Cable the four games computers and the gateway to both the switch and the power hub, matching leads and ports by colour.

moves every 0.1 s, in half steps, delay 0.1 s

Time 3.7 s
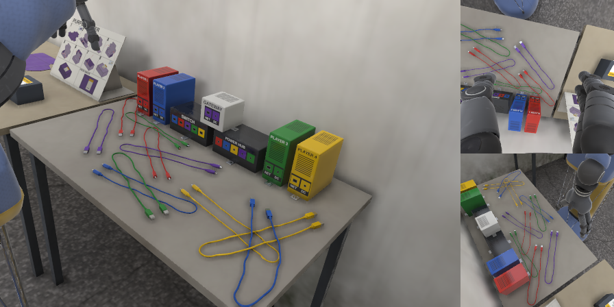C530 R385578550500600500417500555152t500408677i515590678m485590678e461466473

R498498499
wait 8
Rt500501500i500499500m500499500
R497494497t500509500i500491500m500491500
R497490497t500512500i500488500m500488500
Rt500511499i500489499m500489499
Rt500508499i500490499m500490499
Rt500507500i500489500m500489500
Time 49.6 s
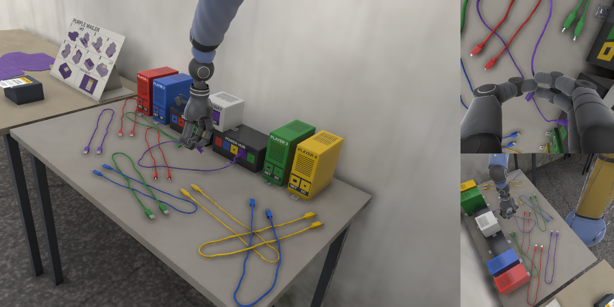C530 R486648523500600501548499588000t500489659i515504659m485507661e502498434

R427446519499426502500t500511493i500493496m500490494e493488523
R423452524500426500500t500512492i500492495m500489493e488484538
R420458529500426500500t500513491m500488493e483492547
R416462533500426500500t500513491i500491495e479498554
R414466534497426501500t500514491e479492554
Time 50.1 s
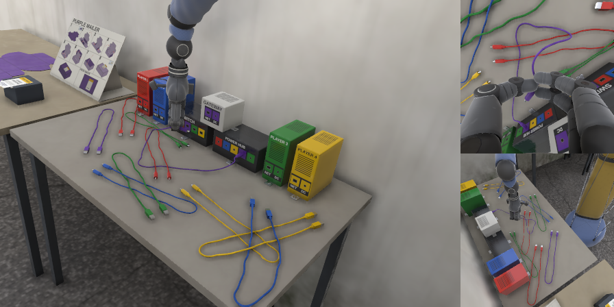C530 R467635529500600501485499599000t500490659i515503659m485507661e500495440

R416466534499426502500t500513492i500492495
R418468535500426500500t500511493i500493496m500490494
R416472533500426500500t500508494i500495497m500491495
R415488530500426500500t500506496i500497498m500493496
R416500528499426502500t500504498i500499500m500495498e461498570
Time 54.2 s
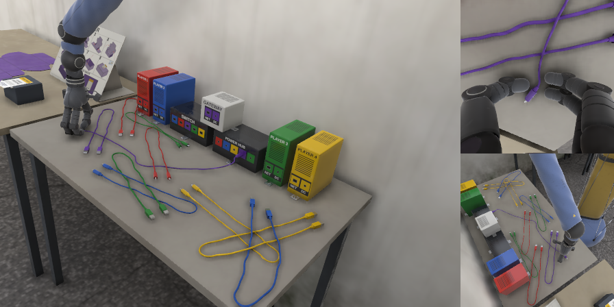C530 R378665560501600500486500401024t500476658i515521660m485524660e444510508

R499452497
R499452497t500495503i500504502m500501502
R499460497
R499476497t500493503
hold
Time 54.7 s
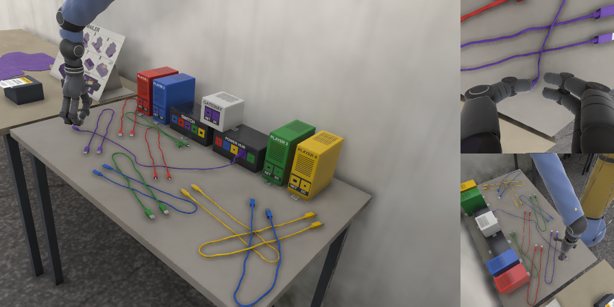C530 R379655560501600500486500401020t500478658i515520660m485521660e447505507

hold
hold
hold
hold
R507490498500508500500
R519482500500518500500
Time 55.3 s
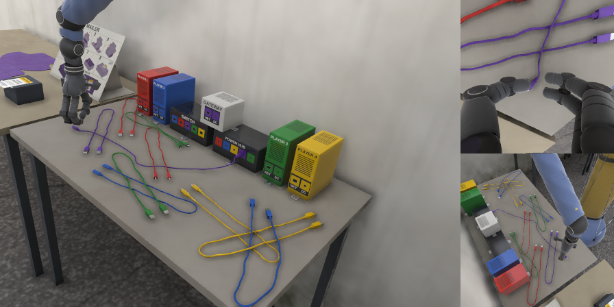C530 R379655560501600499486500401022t500477659i515521660m485521660e447504507

R541468502501534498500e529488482
R560458504499548497500e540486473
R576450505499560497500e551482464
R589452505499570497500e555486459
R596462507499574497500e554494456
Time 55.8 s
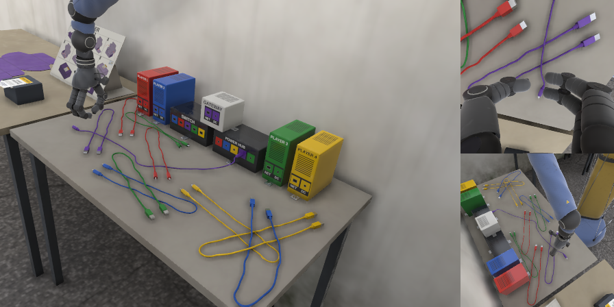C530 R391647561501600499454499411022t500477659i515521660m485521660e456500501

R600474508499574496500e547502458
R603486507499574496500e542508459
R605492508499574496500e537510461
R607498506499574496500e532512466
R605500506502574494500e529514469
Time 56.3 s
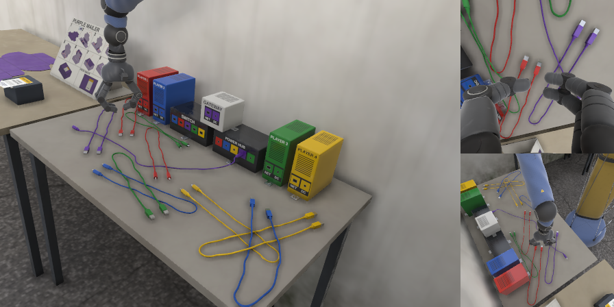C530 R417641563502600497408500460022t500477659i515521660m485521660e469500489

R603508505502574494500e523518474
R599520506502574494500
R592536506502572494500
R587550504502572494500
R574558504502568494500
